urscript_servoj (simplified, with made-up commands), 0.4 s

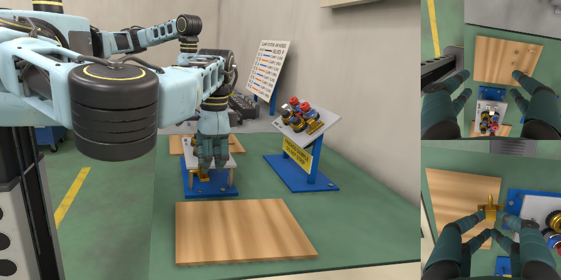R joints 75 53 -77 119 83 -95 -31, 411 -177 116, 0 0 -100, -9 100 0, 12, tips 18 -14 130, 19 14 131, -19 4 130, -19 -6 130. L joints 92 70 -78 121 98 -101 -120, 396 266 205, -1 0 -100, 99 13 -1, 69, tips 19 43 131, 19 -43 131, -19 -43 131, -19 43 131. Torso joints 725. Base. Camera 308 -759 392, 16 93 -34, 99 -16 3
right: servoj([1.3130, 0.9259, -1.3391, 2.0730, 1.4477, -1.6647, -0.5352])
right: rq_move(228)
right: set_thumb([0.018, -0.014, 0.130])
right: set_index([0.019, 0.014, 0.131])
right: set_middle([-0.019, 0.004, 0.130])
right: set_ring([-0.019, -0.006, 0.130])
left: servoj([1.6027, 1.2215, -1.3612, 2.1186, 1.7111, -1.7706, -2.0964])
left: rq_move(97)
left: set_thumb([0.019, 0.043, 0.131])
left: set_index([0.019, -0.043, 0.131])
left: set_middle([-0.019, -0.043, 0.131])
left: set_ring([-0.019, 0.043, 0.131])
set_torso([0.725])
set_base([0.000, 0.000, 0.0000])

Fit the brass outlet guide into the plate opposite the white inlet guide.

right: servoj([1.3480, 0.7680, -1.3121, 1.9986, 1.4680, -1.7284, 0.5220])
right: rq_move(255)
right: set_thumb([0.018, 0.003, 0.122])
right: set_index([0.019, -0.013, 0.116])
right: set_middle([-0.019, -0.021, 0.114])
right: set_ring([-0.019, 0.019, 0.114])
left: servoj([1.6041, 1.2220, -1.3599, 2.1184, 1.7133, -1.7718, -2.0967])
set_base([0.000, 0.000, -0.0001])
